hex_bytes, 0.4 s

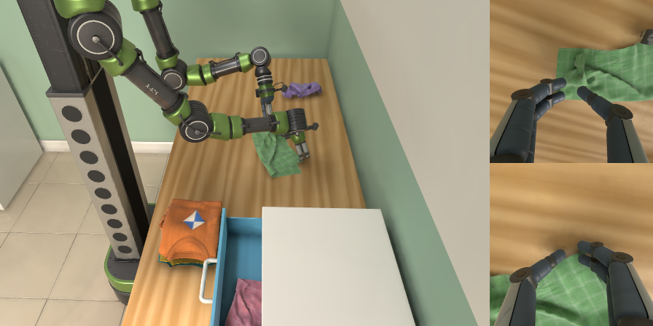R 211 961 1105, 29 96 5, 19 0 -98, 18, tips 0 -18 145, 12 17 146, -12 17 146. L 85 888 1252, 10 100 0, 15 -2 -99, 17, tips 0 17 145, 12 -16 146, -12 -16 146. Base. Camera 1765, -1 67 74, 100 1 0

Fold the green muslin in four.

7F5827817800800800DBB800800800800800800800800800800800800800800800DE9800800800800800800800800800800800800
